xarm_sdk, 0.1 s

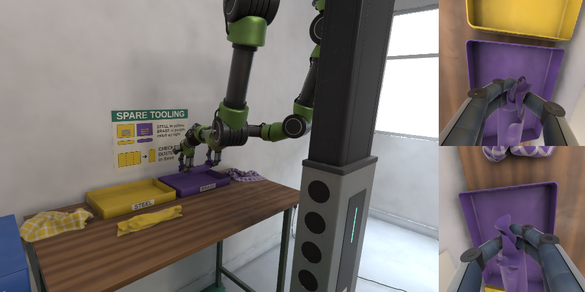R 612 -115 954, 22 0 -98, -98 0 -22, 0, tips 0 -7 145, 12 6 147, -12 8 146. L 611 66 953, 22 0 -97, 97 0 22, 0, tips 0 9 145, 12 -3 147, -12 -5 147. Base. Camera -430 777 1344, 73 -66 -21, -66 -75 4
right.set_servo_cartesian([612.5, -115.2, 954.0, -167.3, 0.1, -89.7])
right.set_gripper_position(0)
right.move_thumb(0.0, -6.8, 145.1)
right.move_index(11.5, 5.8, 146.9)
right.move_middle(-11.5, 7.7, 145.8)
left.set_servo_cartesian([611.3, 66.0, 953.4, 167.1, 0.1, 90.0])
left.set_gripper_position(0)
left.move_thumb(0.0, 8.7, 145.0)
left.move_index(11.5, -3.2, 147.4)
left.move_middle(-11.5, -5.1, 146.7)
base.move(0.0, 0.0, 0.0)

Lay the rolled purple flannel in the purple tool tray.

right.set_servo_cartesian([662.8, -112.1, 953.6, -165.3, 0.0, -89.7])
right.move_thumb(0.0, 17.9, 130.7)
right.move_index(11.5, -14.8, 136.2)
right.move_middle(-11.5, -9.5, 137.5)
left.set_servo_cartesian([661.9, 70.1, 953.4, 165.1, 0.0, 90.0])
left.set_gripper_position(3)
left.move_thumb(0.0, -16.2, 130.3)
left.move_index(11.5, 18.4, 135.6)
left.move_middle(-11.5, 14.6, 136.0)
base.move(0.0, -0.1, 0.0)
